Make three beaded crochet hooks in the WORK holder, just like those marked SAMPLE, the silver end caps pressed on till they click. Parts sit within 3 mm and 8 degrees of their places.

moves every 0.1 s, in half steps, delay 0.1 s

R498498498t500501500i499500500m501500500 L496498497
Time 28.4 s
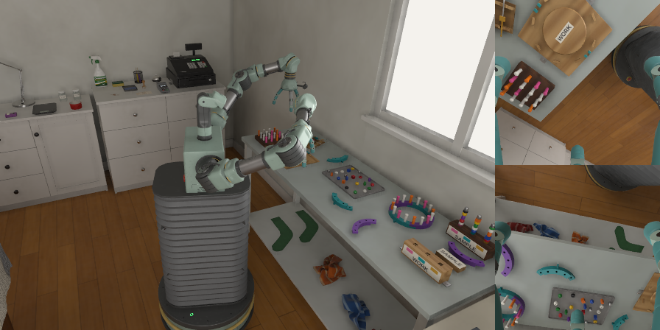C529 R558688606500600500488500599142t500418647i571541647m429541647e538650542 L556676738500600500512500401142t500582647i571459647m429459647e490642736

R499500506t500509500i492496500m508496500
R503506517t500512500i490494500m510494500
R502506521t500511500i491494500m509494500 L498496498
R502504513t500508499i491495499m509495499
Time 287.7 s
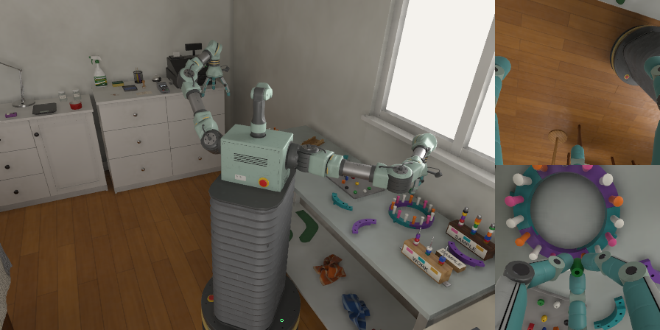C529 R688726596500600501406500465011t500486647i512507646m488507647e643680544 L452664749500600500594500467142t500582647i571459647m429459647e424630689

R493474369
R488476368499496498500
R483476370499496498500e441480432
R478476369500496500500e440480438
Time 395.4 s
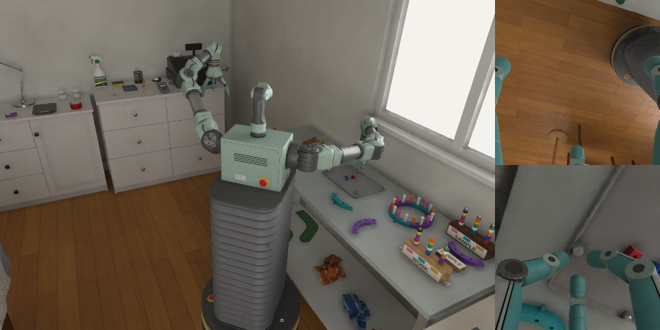C529 R661749698500600500410500457024t500480647i517510647m483510647e645689628 L452664749500600500594500467142t500582647i571459647m429459647e424629689

hold
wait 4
R499508496
R499518496499502498500
R499530496
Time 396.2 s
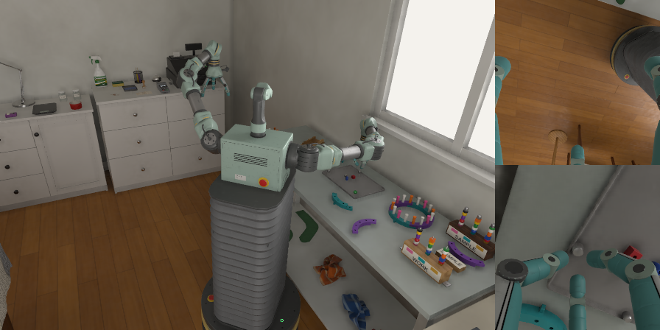C529 R661749697500600500410500457024t500480647i517510647m483510647e645690628 L452664749500600500594500467142t500582647i571459647m429459647e424629689

R498536499
R498534499
R498526499
R499512498
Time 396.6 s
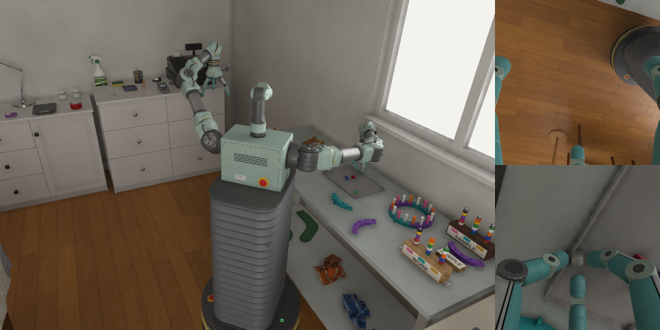C529 R661756697501600500409500458024t500480647i517510647m483510647e645694628 L452664749500600500594500467142t500582647i571459647m429459647e424629689

R498504499
R492500494
R483498490
R480496487
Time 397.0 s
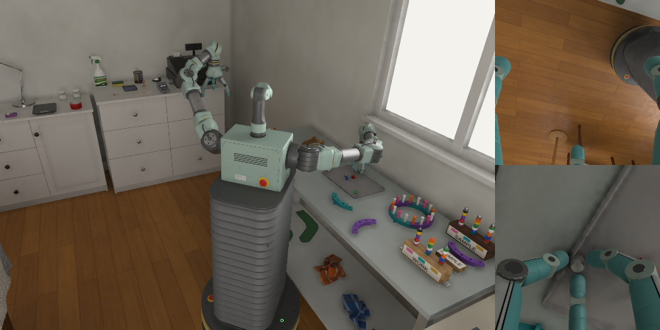C529 R660757697501600500409500458024t500480647i517510647m483510647e645694628 L452664749500600500594500467142t500582647i571459647m429459647e424629689

R478496488
R478496488
R478498490
R490500495
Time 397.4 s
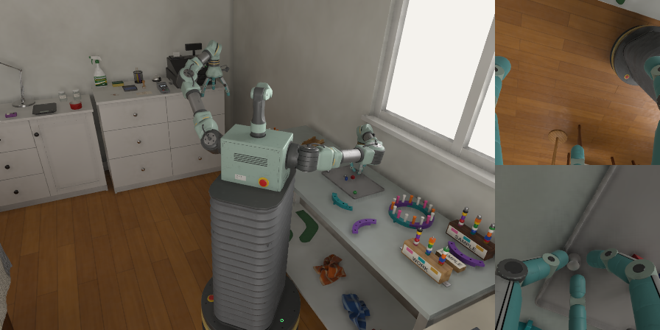C529 R657757695501600500409501458024t500480647i517510647m483510647e646694625 L452664749500600500594500467142t500582647i571459647m429459647e424629689

R499504498
R504504501
R502502499
Rt500499500
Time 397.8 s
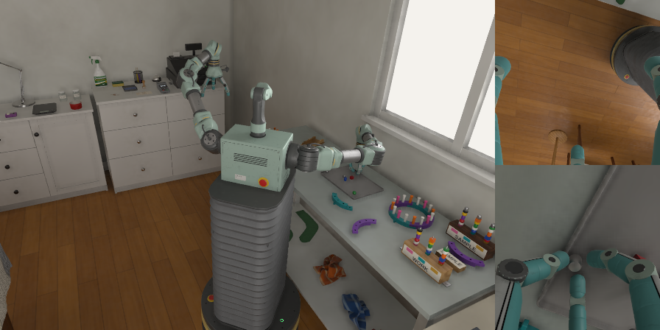C529 R656758695501600500409501458023t500482646i517510647m483510647e646695625 L452664749500600500594500467142t500582647i571459647m429459647e424629689

Rt500498500
hold
Rt500502501i496498500m504497500
Rm505497500
Rt500498501i495497500m505497500
Ri495497500m505497500
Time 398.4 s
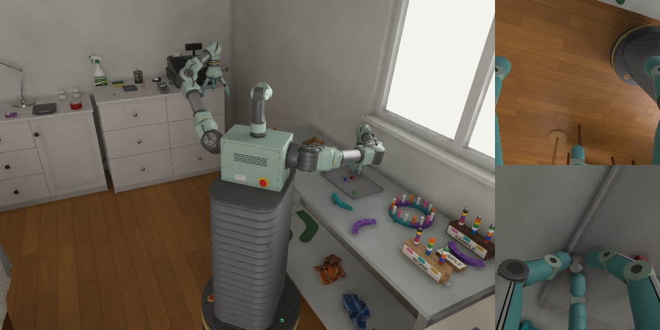C529 R656758695501600500409501458017t500483646i514508647m486508647e646695625 L452664749500600500594500467142t500582647i571459647m429459647e424629689

Ri495497500m505497500
Ri495497500m505497500
Rt500501500i496498498m504498498
Rt500505498i493497495m508496495
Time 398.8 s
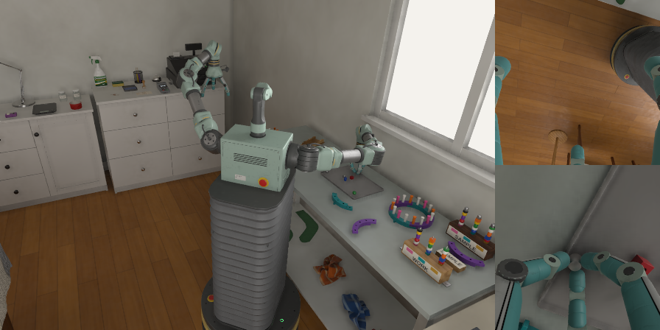C529 R656758695501600500409501458013t500482646i511506648m489506648e646695625 L452664749500600500594500467142t500582647i571459647m429459647e424629689

hold
Rm506497496
Ri495497497
hold
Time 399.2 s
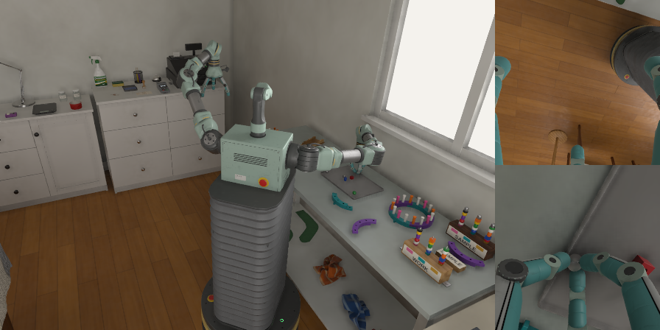C529 R656758695501600500409501458011t500483645i510506646m490505647e646695625 L452664749500600500594500467142t500582647i571459647m429459647e424629689

hold
R499482498
R501460496
R505428482
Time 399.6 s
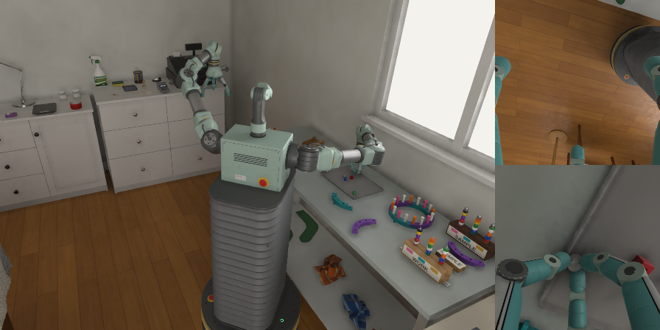C529 R656757695501600500409500458011t500482646i510505646m490505646e646694625 L452664749500600500594500467142t500582647i571459647m429459647e424629689

R514406463i495497498m505496497
R527406434
R540420409 L499498496
R549440390
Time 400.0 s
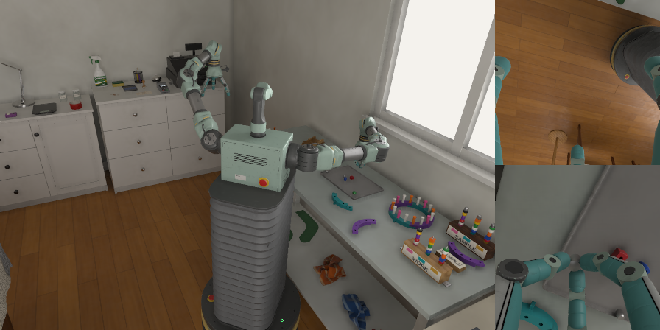C529 R659744690501600500409501458011t500482646i510505646m490505646e649687619 L452664749500600500594500467142t500582647i571459647m429459647e424629689

R553454382
R553464380
R552470379
R552472379
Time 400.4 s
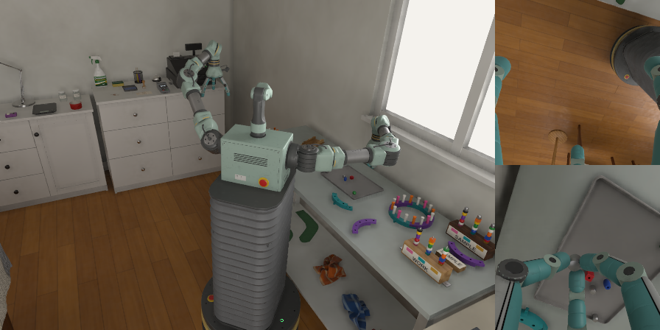C529 R668735670501600500409501458011t500482646i510505646m490505646e654683601 L452664749500600500594500467142t500582647i571459647m429459647e424629689

R549474375
R545474374
R540474372
R533474370
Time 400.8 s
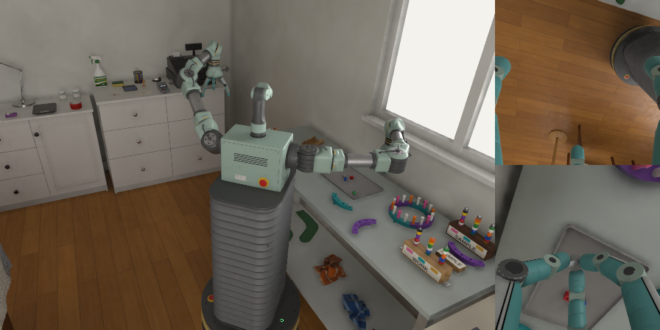C529 R677731649501600500409501458011t500482646i510505646m490505646e654681582 L452664749500600500594500467142t500582647i571459647m429459647e424629689

R526474367
R517474366
R511474366
R505476367
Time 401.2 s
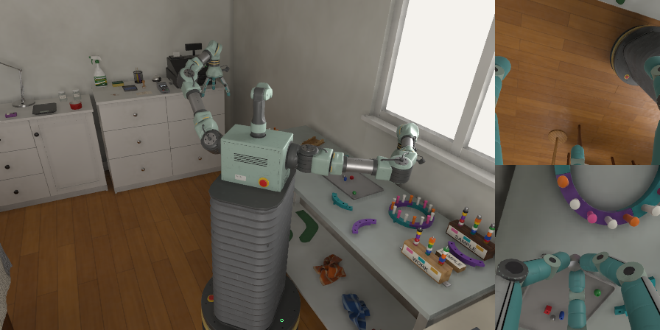C529 R683726622501600500409501458011t500482646i510505646m490505646e650682559 L452664749500600500594500467142t500582647i571459647m429459647e424629689

R501476366
R494476366
R490476365t500506498i496497498
R484476365
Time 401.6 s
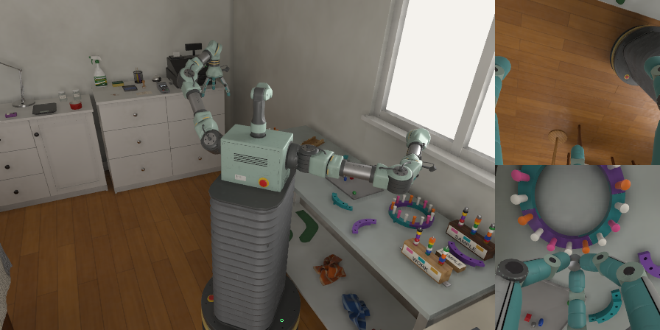C529 R683723602501600500409501458011t500482646i510505646m490505646e644682545 L452664749500600500594500467142t500582647i571459647m429459647e424629689

R480478366
R476478367
R474478368
R471478367
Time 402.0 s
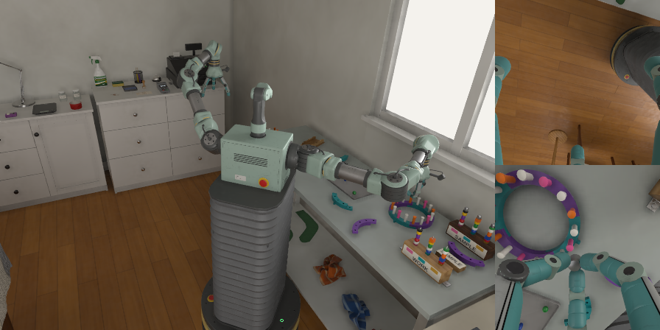C529 R680719575501600500409501458011t500483646i511505646m490505646e629678526 L452664749500600500594500467142t500582647i571459647m429459647e424629689

R471478367
R471480367499498502500
R472484369
R473490372e433486455
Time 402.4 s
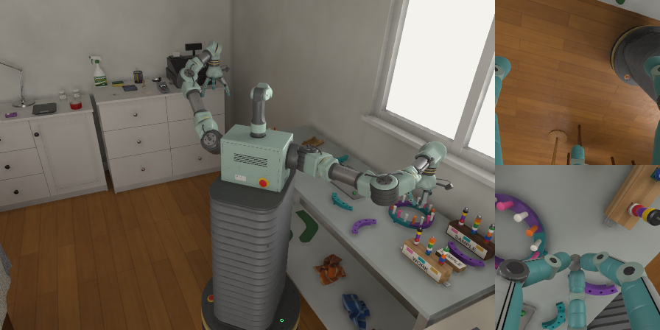C529 R676716555501600500409501458011t500483646i511505646m490505646e619674516 L452664749500600500594500467142t500582647i571459647m429459647e424629689

R476496382
R480506410
R486514439
R493512471m504496497
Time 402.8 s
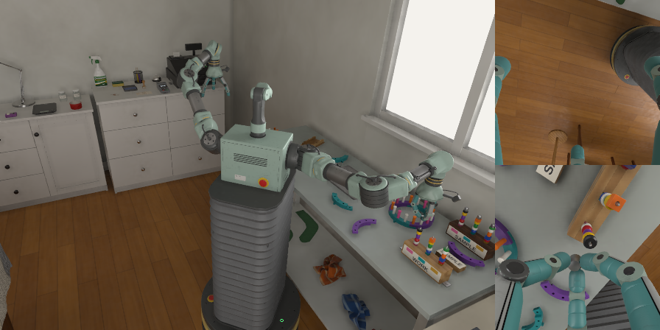C529 R671716533500600500410500457011t500483646i511505646m490505646e607672509 L452664749500600500594500467142t500582647i571459647m429459647e424629689

R496506487
hold
hold
hold
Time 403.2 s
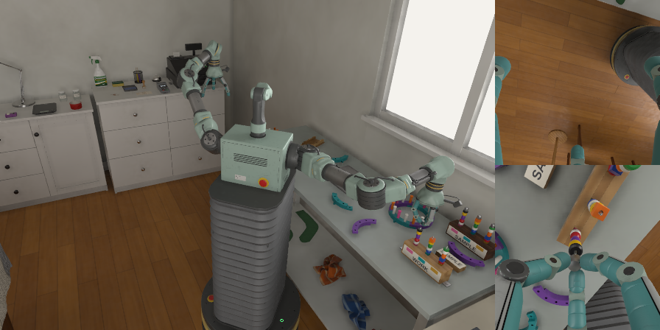C529 R671717530500600500410500457011t500483646i511505646m490505646e606673508 L452664749500600500594500467142t500582647i571459647m429459647e424629689

hold
hold
R498496501
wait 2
R496506501501502498500
R496516501m504497498
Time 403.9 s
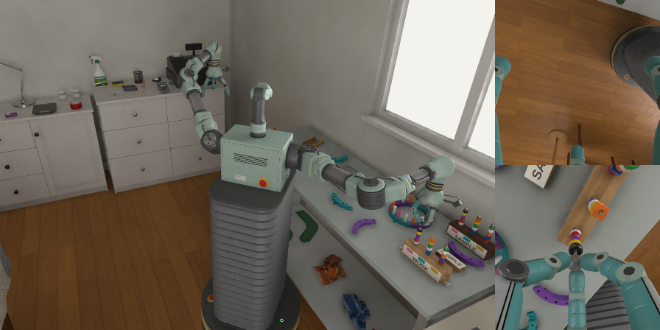C529 R671717531500600500410500457011t500483646i511505646m490505646e606673508 L452664749500600500594500467142t500582647i571459647m429459647e424629689

R494520502
R494518500
R494516502
R494514502
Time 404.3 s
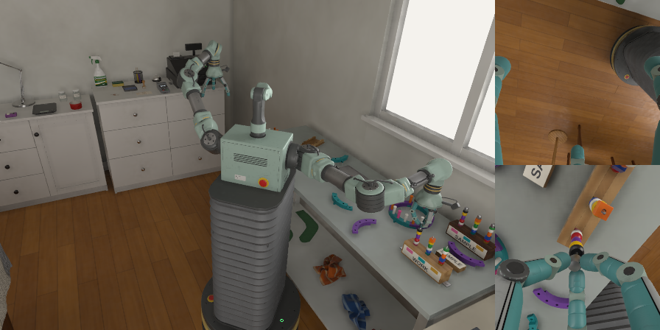C529 R670720531501600500409501458011t500483646i510506646m490505647e605676507 L452664749500600500594500467142t500582647i571459647m429459647e424629689

hold
R498506499
hold
hold
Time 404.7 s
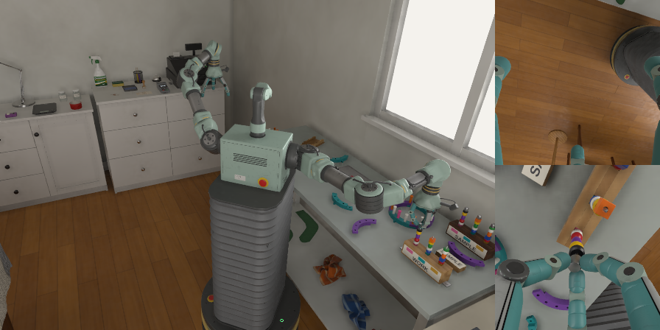C529 R670722532501600500409501458011t500483646i510506646m490505647e605677507 L452664749500600500594500467142t500582647i571459647m429459647e424629689

R499494496
R499480496
R501474498
R501472498
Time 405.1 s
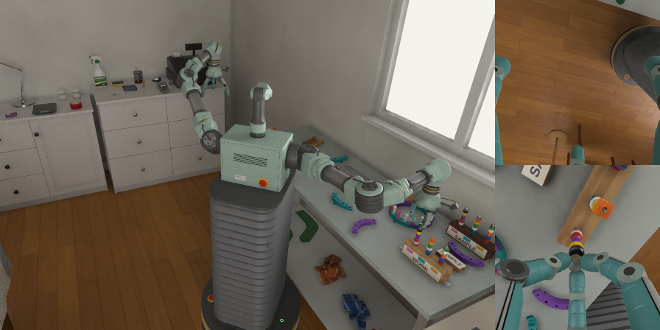C529 R670721531501600500409501458011t500483646i510506646m490505647e605676507 L452664749500600500594500467142t500582647i571459647m429459647e424629689

R500480500
R498488499
hold
hold
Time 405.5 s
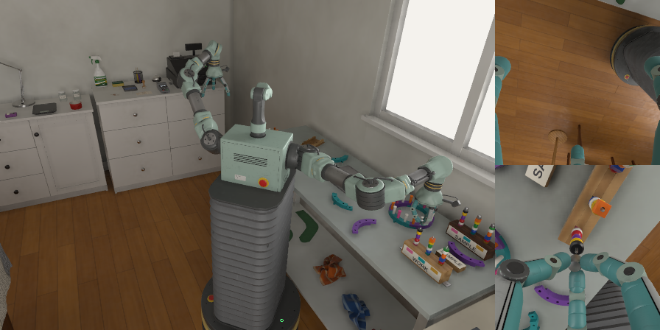C529 R670717531501600500409501458011t500483646i510506646m490505647e605673508 L452664749500600500594500467142t500582647i571459647m429459647e424629689

hold
R501506496501500502500
R502514493501498502500e507516502
R501518496
R498518499
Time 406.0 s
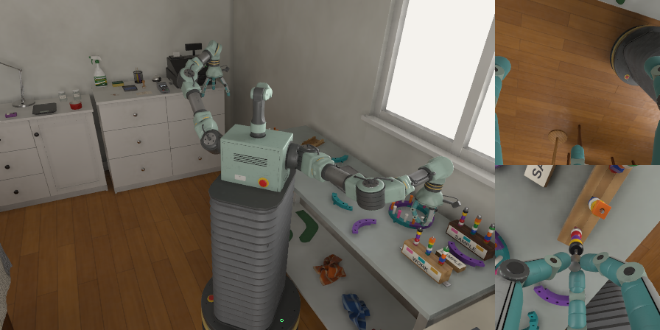C529 R671718531500600500409500458011t500483646i510506646m490505647e606674508 L452664749500600500594500467142t500582647i571459647m429459647e424629689

R496516501
R494514502
hold
R496504499
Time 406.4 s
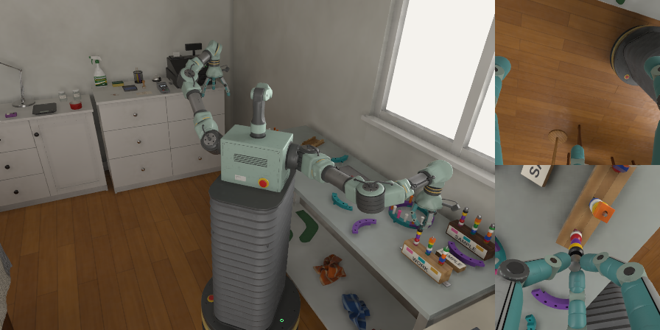C529 R671722531500600500410500457011t500483646i510506646m490505647e606677508 L452664749500600500594500467142t500582647i571459647m429459647e425630689

R498500499
hold
hold
R498500499t500504498i498497498m504498498
R497502497t500501499i499499499m501499499
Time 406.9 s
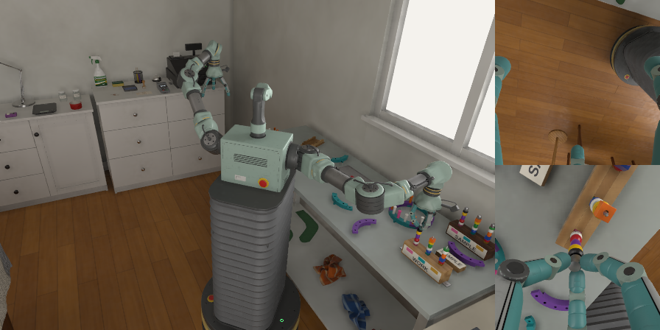C529 R670723531500600500410500457011t500483646i510506646m490505647e606677507 L452664749500600500594500467142t500582647i571459647m429459647e425630689

Rt500499500i501500500m499500500
R497498497t500498500i502501500m498501500
R498490499t500497500i503502500m497501500
R499482498t500496500i504502500m496502500
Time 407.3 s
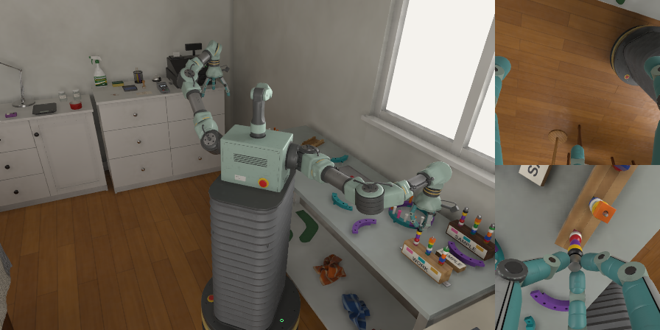C529 R670723531500600500410500457014t500482646i512506646m489506647e605678507 L452664749500600500594500467142t500582647i571459647m429459647e425630689

R504480501t500496500i506504500m493504500
R507484502t500499501
R504490501
R502494499
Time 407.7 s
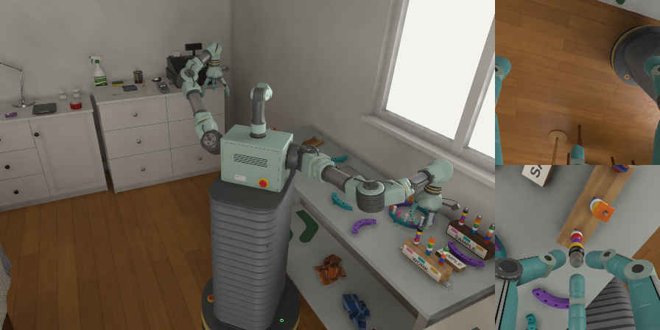C529 R671721531500600500410500457026t500478646i517510646m482510647e606675508 L452664749500600500594500467142t500582647i571459647m429459647e425630689

hold
hold
R498496499t500505500i496498500m505498500
hold
Rt500505500i496498500m505498500
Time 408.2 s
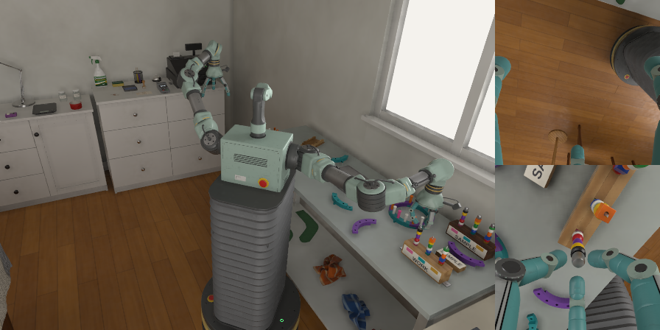C529 R671720531500600500410500457026t500479647i518510646m482510647e607675508 L452664749500600500594500467142t500582647i571459647m429459647e425630689

Rt500505500i496497500m505497500
Rt500505500i496497500m505497500
Rt500505500i496497500m505497500
Rt500505500i496498500m505497500
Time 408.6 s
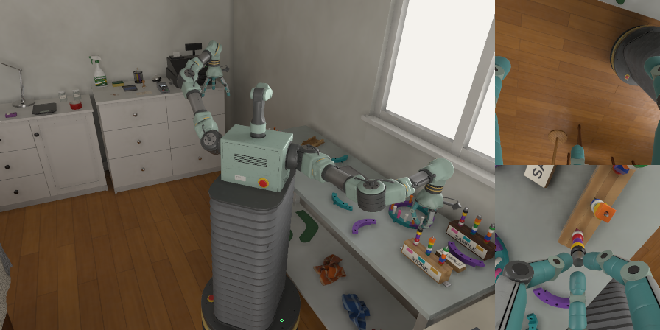C529 R671720531500600500410500457012t500486647i513507647m488507647e606675508 L452664749500600500594500467142t500582647i571459647m429459647e425630689

Rt500505500i496498500m505497500
Rt500505500i495498500m505497500
Rt500505500i495497500m504497500
R498502499i495497500m504498499
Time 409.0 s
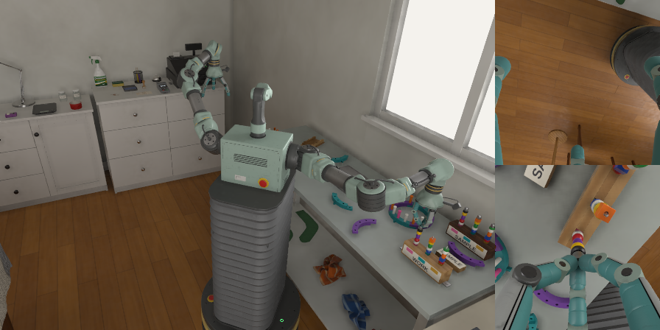C529 R671720531500600500410500457001t500492647i508505647m493504648e606675508 L452664749500600500594500467142t500582647i571459647m429459647e425630689

R498508499t500505497i495497497m507496496
R498514499t500506497i494496496m508495496
R499520498t500508496i491495494m511493494
R499526498
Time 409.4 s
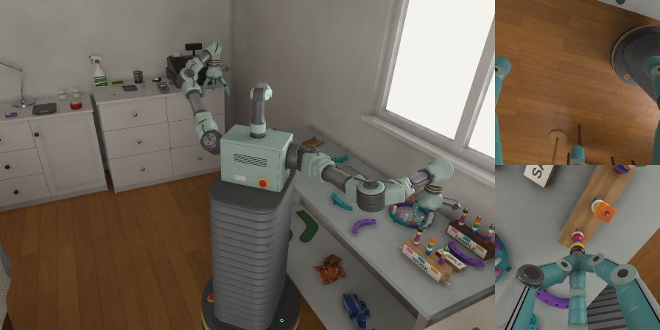C529 R671721531500600500410500457000t500493647i508504647m494504648e606676508 L452664749500600500594500467142t500582647i571459647m429459647e425630689

R501530498
R501532498
hold
R505532494
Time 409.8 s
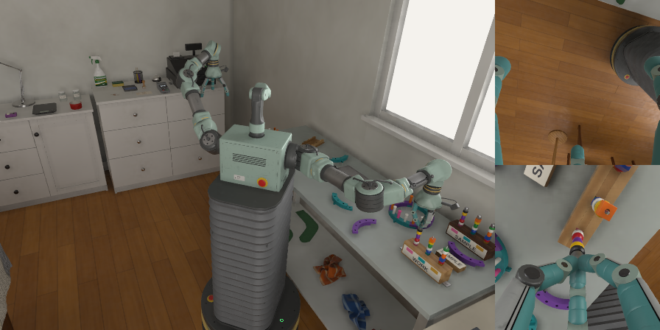C529 R670721532501600500410501457000t500493647i508504647m494504648e606676508 L451665749501600500594499467142t500582647i571459647m429459647e424630689

hold
hold
hold
R503520495t500506497i492496496m509495495
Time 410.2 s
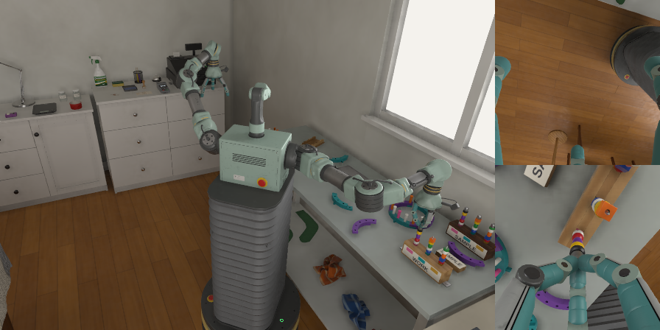C529 R671721532501600500410501457000t500493647i508504647m494504648e606676508 L451665749500600500594499467142t500582647i571459647m429459647e425629689

R503508495t500499498i498499498m502499497
R503500497t500492499i505503499m493503498
R501492498t500489500i508505500m491505499
Rt500489501i509506501m490506501
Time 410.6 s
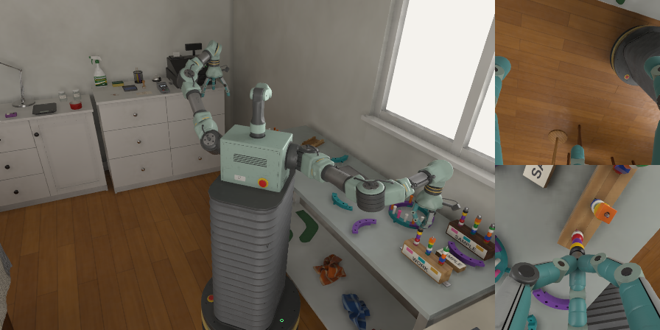C529 R671721531500600500410500457005t500489646i509505646m492505646e606676508 L453664749500600500594500467142t500582647i571459647m429459647e425630689

Rt500495501i505503501m494504501
R496500499t500499500m498501500e504512501
R498508499e502516499
R499516498
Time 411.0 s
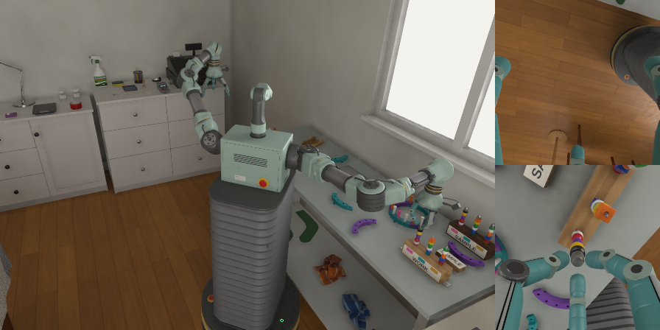C529 R671721531500600500410500457021t500482647i516509647m484509647e606675508 L452664749500600500594500467142t500582647i571459647m429459647e425630689

R499516498
R499512498
hold
hold
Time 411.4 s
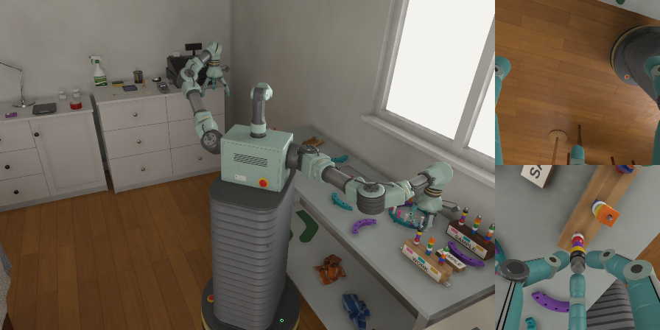C529 R671724531500600500410500457020t500482647i516509647m484509646e606678508 L453664749500600500594500467142t500582647i571459647m429459647e424629689

hold
Rt500505500i496498500m503498500
Ri495497500m504498500
Rt500505500i495497500m504498500
Rt500505500i495497500m504498500
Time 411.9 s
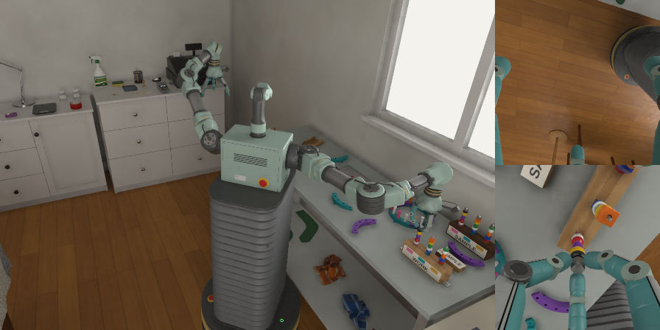C529 R671724531500600500410500457015t500485647i514508647m486508646e606678508 L452664749500600500594500467142t500582647i571459647m429459647e424629689

Rt500503498i496498497m503498498
Rt500506497i492496495m507496496
R498498499
R498494499t500505497i493496496
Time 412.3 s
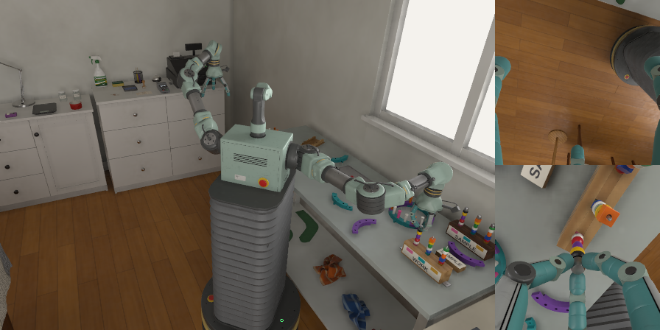C529 R671724531500600500410500457012t500487647i512507647m487507647e606678508 L452664749500600500594500467142t500582647i571459647m429459647e424629689

R498490499
R498490499
hold
hold
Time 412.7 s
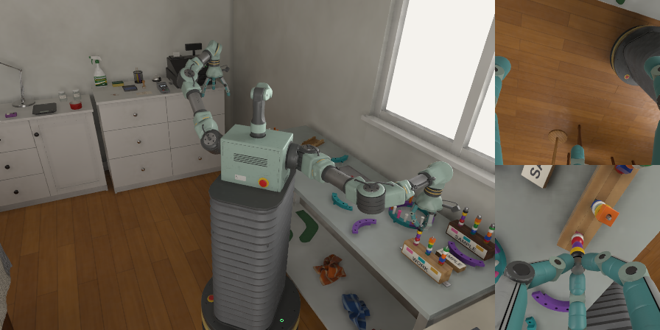C529 R671723531500600500410500457011t500487646i512507646m488507646e606677508 L452664749500600500594500467142t500582647i571459647m429459647e424629689

hold
R498500499t500504499i495497498m505497498
R498504499t500501499i498499499m502499499
Rt500499500i501500500m499500500
R498498499t500498500i502501500m498501500
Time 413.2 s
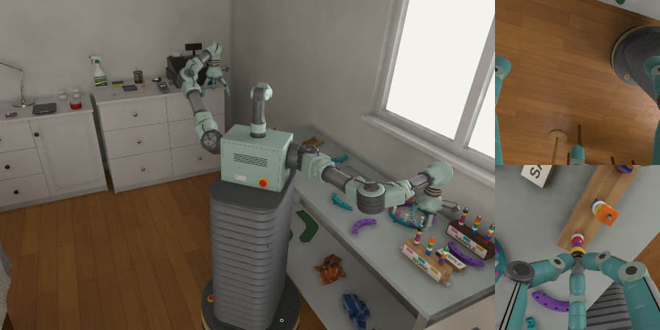C529 R671724531500600500410500457013t500486646i512507647m487507647e606677508 L452664749500600500594500467142t500582647i571459647m429459647e424629689

R498480501t500497500i503502500m497502500
R498462507t500496500i503502500m496502500
R501452539i503502500m497502500
R505456576500496500500t500497500e536482523
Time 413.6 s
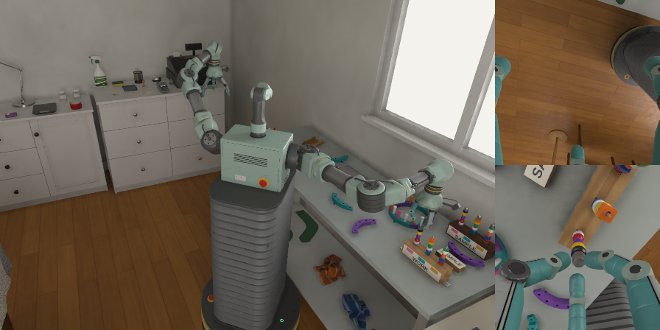C529 R671720532500600500410500457020t500482647i515509647m484509647e607676508 L452664749500600500594500467142t500582647i571459647m429459647e424629689

R509472610500490500500e554494534
R510490626500484500500e564506542
R510504633500482500500e568514547
R510510635500484500500e572518554
